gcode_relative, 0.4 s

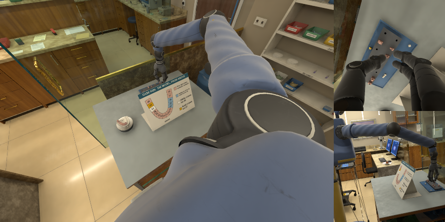R 816 -687 972, -1 1 -100, -97 -23 1, 17, tips 0 -21 177, 15 19 178, -15 19 178. Base. Head -45 52. Camera 111 -64 1728, 43 -43 -79, -71 -71 0

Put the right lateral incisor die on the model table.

G91 G1 X-1.2 Y-20.1 Z-14.4 A0.0 B-0.1 C-0.2 S17.1
